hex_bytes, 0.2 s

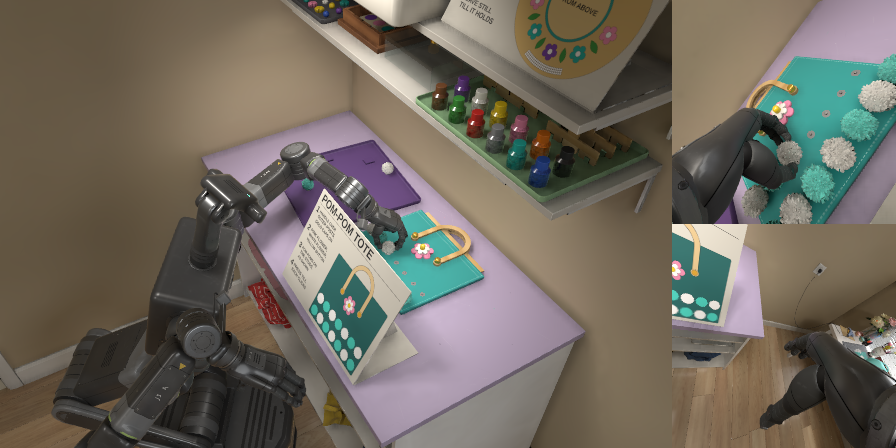R -156 1016 619, 0 100 0, 100 0 -6, 96, tips 15 -12 123, 21 106 124, 4 106 125, -13 107 122, -28 104 102. L 122 1212 1208, 0 100 0, -100 0 -6, 33, tips 15 -24 124, 24 -72 125, 6 -72 126, -10 -43 56, -22 -42 51. Base. Camera 2060, -2 68 73, 100 3 0

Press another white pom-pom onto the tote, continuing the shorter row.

7FE8048028008008000008008008008008008008008008008008008008008008008008008008008008009127FF83C8008037EF8007FF7EB80080182382E805816819800800800
